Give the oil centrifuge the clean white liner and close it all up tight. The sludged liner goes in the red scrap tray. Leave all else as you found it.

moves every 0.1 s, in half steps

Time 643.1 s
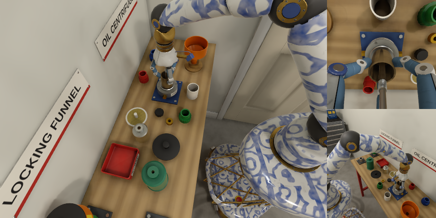C559 R493640370499600500431499427045t500471646i527515646m474515646e553543326

R500484500t500506498
R500466500
R500438500
R500414500
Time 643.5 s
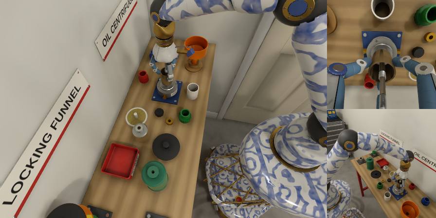C559 R493633370499600500432499427045t500470646i527515646m474515646e555541325

R502398500
R502392498
R500396500
R498406498500498500500
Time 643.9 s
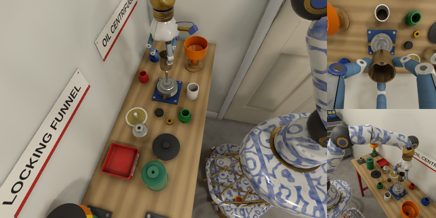C559 R493610370499600500432499427045t500470646i527515646m474515646e559537322

R492432484500494500500
R482456466500490498500
R465482442500486498500
R453504419500484500500
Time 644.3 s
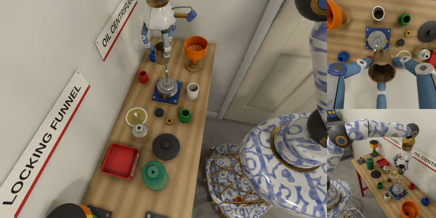C559 R489599363499600500437500422045t500470646i527515646m474515646e558536319

R447520407500484500500
R447526407500484500500
R445534409498482500500
R447538407498482500500
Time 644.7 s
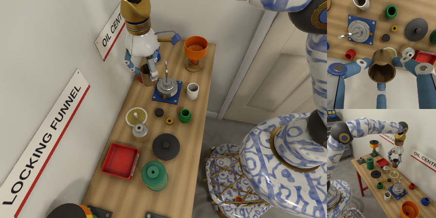C559 R477605342500600500447500415045t500470646i527515646m474515646e553537313

R447540409500484500500
R449540409500482502500
R449544411500482502500
R449546413500482502500
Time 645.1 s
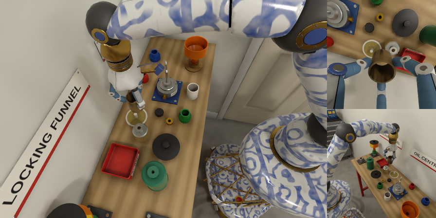C559 R466614323500600500459500409045t500470646i527515646m474515646e546541308

R449550413500482500500
R451552413500484500500
R451554415500484502500
R453556417500482502500
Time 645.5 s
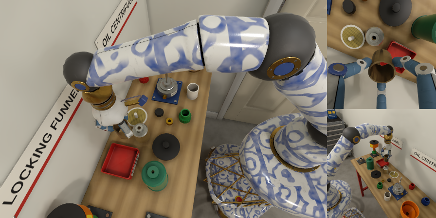C559 R456625304500600500471500404045t500470646i527515646m474515646e536550302

R457558425498484502500
R463558436498486500500
R475548456500490500500
R486534476500494502500
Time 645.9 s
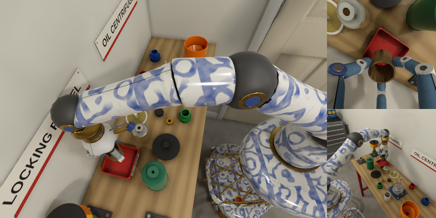C559 R448638290500600500481500402045t500470646i527515646m474515646e528560296

R496516492
R500504500
hold
hold
hold
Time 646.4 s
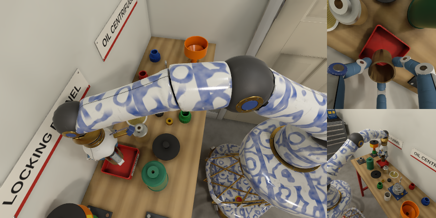C559 R447640289499600500482500402045t500470646i527515646m474515646e527561296

hold
R500514500
R502530500i492496498
R502540500
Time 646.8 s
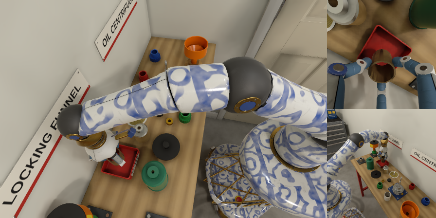C559 R447644289499600500482500402045t500470646i527515646m474515646e527562296

R502542500
R502536500
R502526500
R500514500
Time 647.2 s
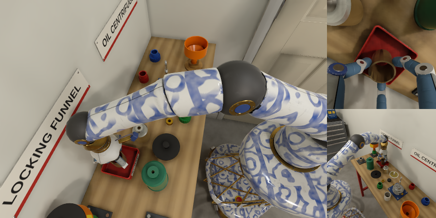C559 R448651289499600500482500402045t500470646i527515646m474515646e526564296

R500508500t500505498i494497498m506496498
R500504500t500502500i498499500m502499500
R502502500t500499500i501500500m499500500
Rt500499500i501501500m499501500
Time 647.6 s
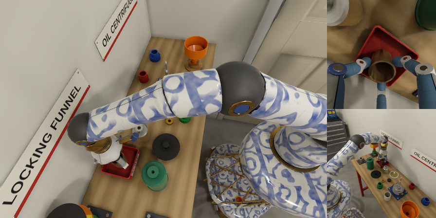C559 R448652289499600500482500402047t500469647i528516647m473516647e525564296

R500500500t500498500i502501500m498501500
Rt500498500i502501500
Rt500494500i505503500m495503500
Rt500493500m495503500
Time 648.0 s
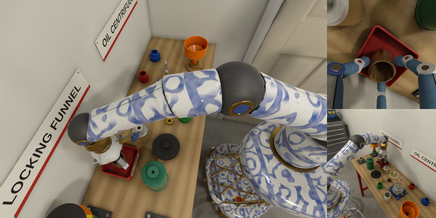C559 R448652289499600500482500402055t500465647i532518647m470517647e525564296

Rt500494500m495503500
hold
R500492500i501501500
R500478500
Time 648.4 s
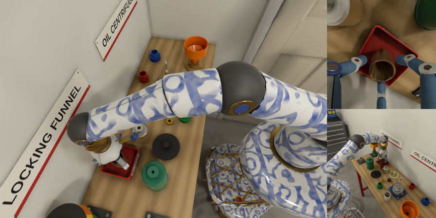C559 R448651289499600500482500402062t500461647i534519647m466520647e525564296

R504464504500502500500
R510450510500506500500
R526446526500516500500
R547452547500526500500
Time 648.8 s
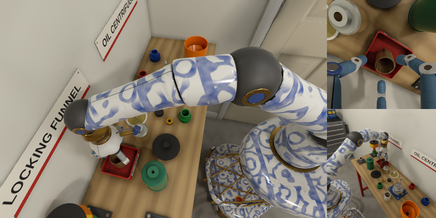C559 R451641293499600500474499404063t500461647i534520647m466520647e529558297

R563460563500536500500
R571468571500544498500
R573478573500546498500
R575484575500548498500
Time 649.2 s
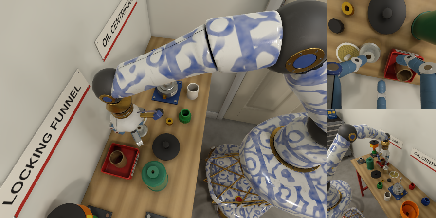C559 R467635308499600500444499417063t500461647i534520647m466520647e542544302

R575486575500548498500
R575488575500548498500
R575492575500548498500
R575494575500548498500
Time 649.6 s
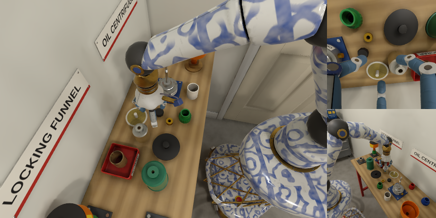C559 R483633325499600500418499442063t500461647i534520647m466520647e553535305

R573496575500548500500
R575498575500548500500
R575500575500548498500
R575502573500548498500
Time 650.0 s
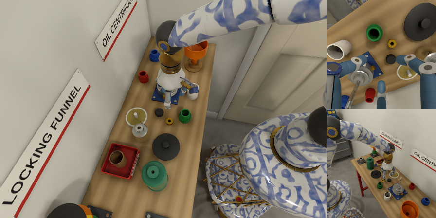C559 R499633341499600500403499475063t500461647i534520647m466520647e562531308

R573506573500548498500
R573506573500548500500
R571510571500546500500
R565514567500540498500
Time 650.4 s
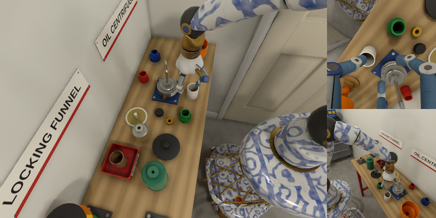C559 R515635357499600500401499511063t500461647i534520647m466520647e567529311

R549518551500530498500
R530518530500520500500
R514512514500510500500
hold
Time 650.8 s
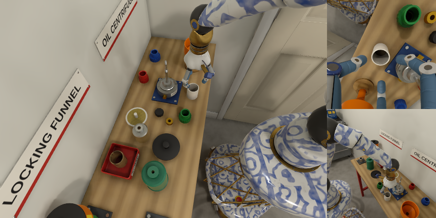C559 R521638363499600499403499523063t500461647i534520647m466520647e567530314

hold
hold
R502512500
R502530502
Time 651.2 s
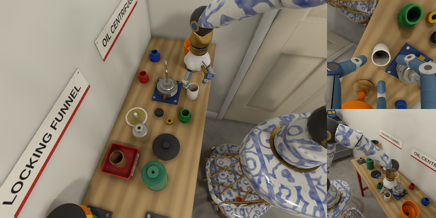C559 R521640363499600500403499523063t500461647i534520647m466520647e567530314

R500552502
R500564500t500503500i497498500m502499500
R502556500502502500500t500508500i492496500m507496500
R502538500t500503500i498499500m502499500
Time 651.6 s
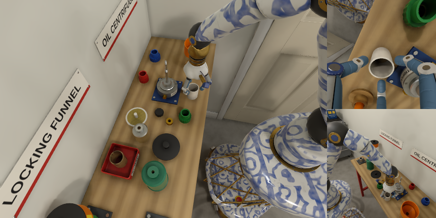C559 R521652363499600500403499524054t500465647i530517647m469518647e562534318

R500520500500500500500t500504499i494497499m506496499
Rt500502500i498499500m502499500
R500500500t500505500i496497500m504498500
Ri496498500m504498500
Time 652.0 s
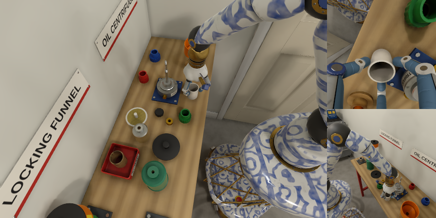C559 R521654363499600500403500524048t500468647i528516647m473516646e560535319

Rt500501500i499499500m501500500
Rt500503499i495497498m504498499
Rt500506498i491494497m507496498
hold
R500498500t500507498i491494497m508496497
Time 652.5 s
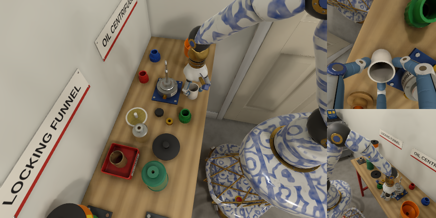C559 R521654363499600500403499524045t500469646i526516646m474515646e560535319

R500484500
R500466500
R498438500
R496412502
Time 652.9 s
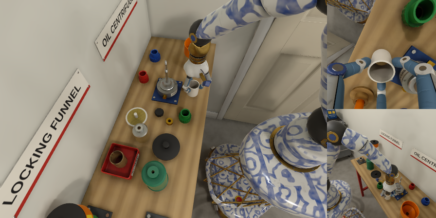C559 R521646363499600500403499524044t500469646i526515646m475515646e564532316

R490396502
R482390504
R472390508
R464394510
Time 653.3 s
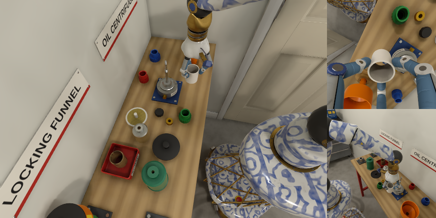C559 R517623364499600500403499524044t500469646i526515646m475515646e571528312

R454398511
R444404513
R432416517
R424436519
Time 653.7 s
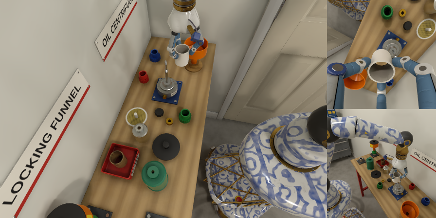C559 R505602367499600500403499524044t500469646i526515646m475515646e566530313

R430472517
R446508513
R468548508
R484580504
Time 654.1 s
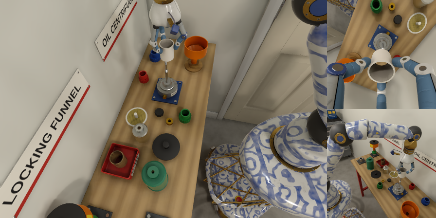C559 R494603370500600500403500524044t500469646i526515646m475515646e557536318

R494600500i492493497m506497498
R500608500
R500606500e478516502
R500596500
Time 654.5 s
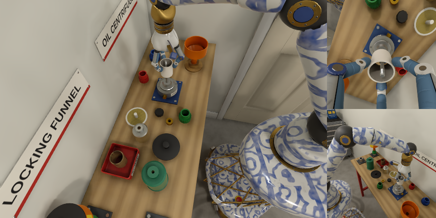C559 R493625370500600499403500524044t500469646i526515646m475515646e552539319

R500572500
R500544500
R500520500
hold
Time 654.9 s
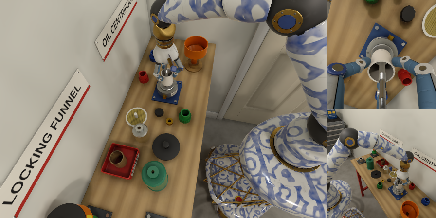C559 R493636370499600500403500524044t500469646i526515646m475515646e550542320

hold
hold
hold
R500508500
R500516500
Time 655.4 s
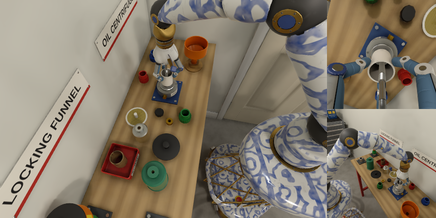C559 R493636370499600500403499524044t500469646i526515646m475515646e549542320

R500516500
R500512500t500505499i494496498m504497499
Rt500502500i498498500m502499500
R500504500t500499500i501500500m499500500
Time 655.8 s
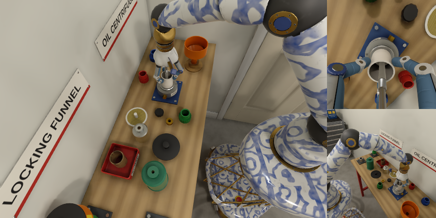C559 R493640370499600500403499524045t500469647i527515647m474515646e549543321

Rt500499500i501501500m499501500
Rt500498500i502501500m498501500
Rt500498500i502501500m498501500
Rt500494500i505503500m495503500
Rt500494500i506503500m494504500
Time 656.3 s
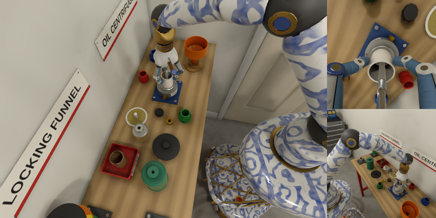C559 R493640370499600500403499524052t500465647i530517647m471516646e549543321

hold
Rm497502500
R500496500t500498500i502502500m497502500
R500486500t500495500i504503500m495503500
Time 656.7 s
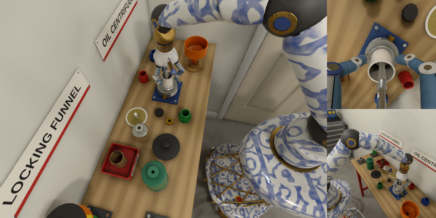C559 R493640370499600500403499524063t500460647i534519647m466520646e549543321

R500470500
R500444498
R500422498m498501500
R502406500
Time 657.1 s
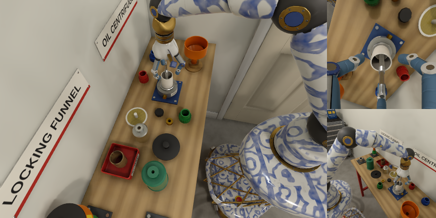C559 R493629370499600500403499524071t500456647i538522647m462522646e552540319

R500400498500496500500
R496402490500490500500
R490410478500482498500
R480426458500474498500
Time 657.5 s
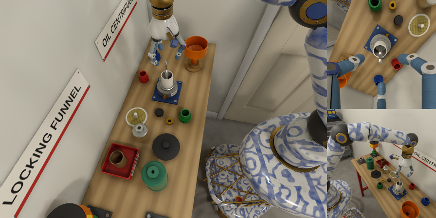C559 R492608367499600500401499516072t500456647i538522647m462522646e556536317

R471448436500468500500
R461472420500464500500
R457494411500464498500
R455514409500464500500
